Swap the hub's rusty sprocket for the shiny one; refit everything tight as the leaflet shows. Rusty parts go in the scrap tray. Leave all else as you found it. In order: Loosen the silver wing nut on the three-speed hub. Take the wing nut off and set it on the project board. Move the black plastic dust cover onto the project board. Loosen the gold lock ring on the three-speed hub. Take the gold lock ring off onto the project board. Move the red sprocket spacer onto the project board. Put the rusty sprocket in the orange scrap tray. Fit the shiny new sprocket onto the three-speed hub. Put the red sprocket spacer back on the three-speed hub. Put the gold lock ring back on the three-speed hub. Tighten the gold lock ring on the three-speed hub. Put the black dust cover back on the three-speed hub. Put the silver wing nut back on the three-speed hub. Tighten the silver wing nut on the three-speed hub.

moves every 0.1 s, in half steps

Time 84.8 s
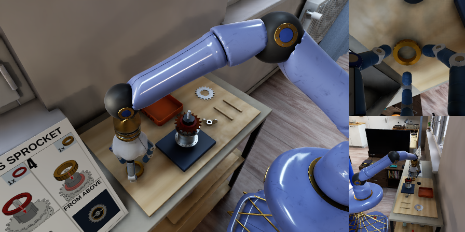C549 R475647334499600500590501457057t500464646i531518646m469518647e550557352

Rt500499500i501500500
Rt500493502i506503502m494503502
Rt500482504i519511504m481511504
Rt500465502i529517502m473516502
Rt500463498i529517498m471517498
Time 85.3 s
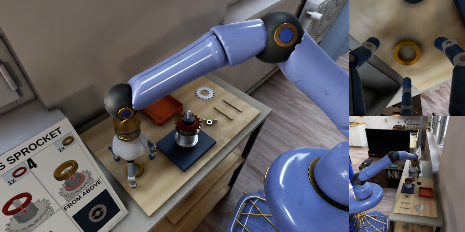C549 R475647334499600500590501457110t500436650i554531650m447531650e550557352

Ri522513496m477513496
hold
hold
hold
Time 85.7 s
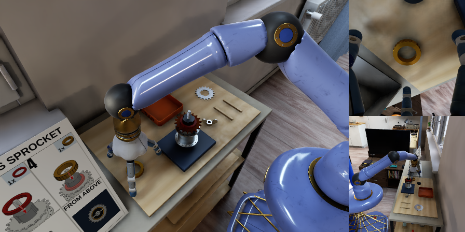C549 R475647334499600500590501457142t500419647i571541647m429541647e550557352

hold
R501486499500514506500t500505500i498499500m502499500
R503470500499530516500t500513500i493496500m507496500
R509450503499540527500i490494500m510494500
